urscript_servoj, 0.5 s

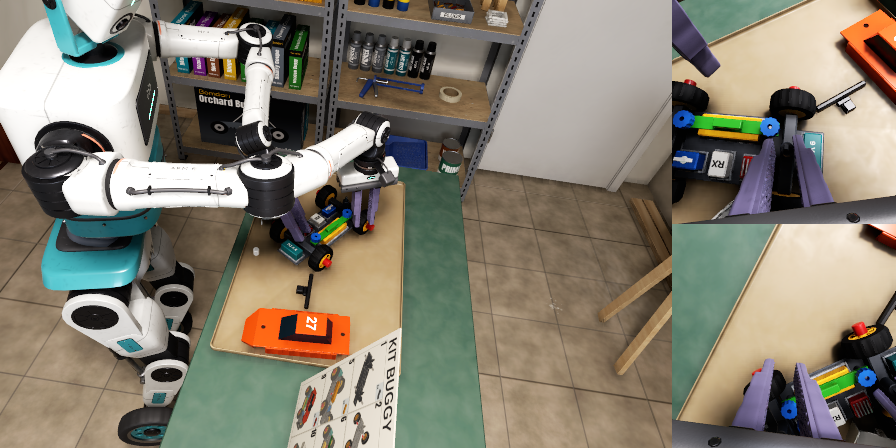R joints 93 11 -102 59 -85 80 132, 595 -83 108, 7 -2 -100, -99 -10 -7, 25. L joints 85 12 -103 107 -127 65 70, 446 -83 74, 40 -29 -87, -59 -81 0, 22. Torso joints 388. Base. Camera 334 -836 901, 17 67 -72, 98 -15 9
servoj([1.6254, 0.1916, -1.7798, 1.0212, -1.4854, 1.3934, 2.2972]) # right
rq_move(205) # right
servoj([1.4864, 0.2087, -1.7927, 1.8669, -2.2164, 1.1408, 1.2134]) # left
rq_move(210) # left
set_torso([0.388])
set_base([0.000, 0.000, 0.0000])

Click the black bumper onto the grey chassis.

servoj([1.6680, 0.6176, -1.8613, 1.6109, -1.6741, 1.2796, 1.8300]) # right
servoj([1.5635, 0.2520, -1.7183, 1.9278, -2.1110, 1.1979, 1.1776]) # left
set_base([0.000, 0.000, -0.0004])
